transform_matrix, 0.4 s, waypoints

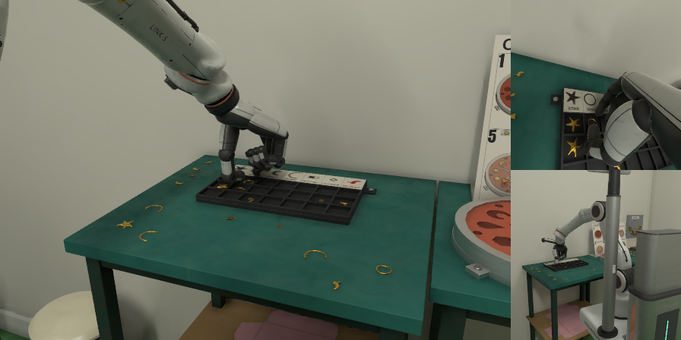R 717 150 866, 2 7 -100, 95 -30 0, 10, tips 24 44 155, 25 89 157, 9 61 105, -14 57 94, -30 56 84. Base. Camera 16 -345 1198, 78 53 -34, 56 -83 -2
matrix: 0.303 0.953 0.025 0.717 0.950 -0.304 0.066 0.150 0.071 0.003 -0.997 0.866; gripper: 0.010; thumb: 0.024 0.044 0.155; index: 0.025 0.089 0.157; middle: 0.009 0.061 0.105; ring: -0.014 0.057 0.094; little: -0.030 0.056 0.084
base: 0.000 0.000 0.000

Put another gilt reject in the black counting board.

matrix: 0.480 0.876 0.049 0.733 0.873 -0.482 0.074 0.196 0.089 0.007 -0.996 0.878; gripper: 0.004; thumb: 0.025 0.049 0.153; index: 0.026 0.085 0.155; middle: 0.009 0.061 0.102; ring: -0.014 0.057 0.091; little: -0.030 0.056 0.082
